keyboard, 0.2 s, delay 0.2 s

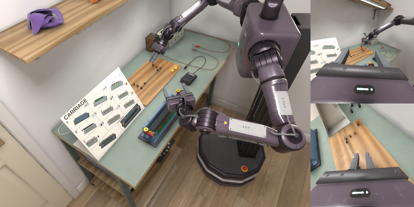R -76 936 1236, -56 64 -52, -52 22 82, 19. L 48 695 709, -23 9 97, 97 0 23, 80. Base. Camera 1032, -4 75 67, 100 5 0

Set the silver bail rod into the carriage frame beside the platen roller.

R> d3 f6 s17 i2 q7 j3
